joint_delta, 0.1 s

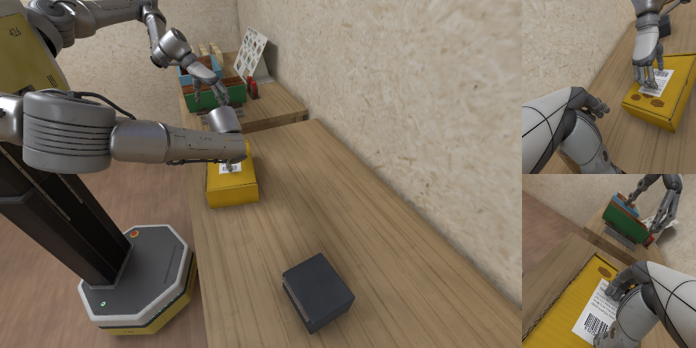R joints 77 34 -102 72 -42 37 104, 599 19 98, 0 0 -100, -13 99 0, 61, tips 12 12 134, 25 89 135, 6 89 135, -11 90 131. L joints 55 81 -80 138 33 -51 68, 524 248 208, 0 0 -100, -92 39 0, 104, tips 9 10 133, 25 -113 135, 7 -112 135, -11 -113 132. Torso joints 824. Base. Camera 737 -632 614, -3 74 -67, 100 -1 -6

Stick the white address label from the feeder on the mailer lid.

R534534494551495489545501t500501500i500500500m500501501r500500500 L500502501504499498502500t500500501i500499500m500500500r500501500 B500500500
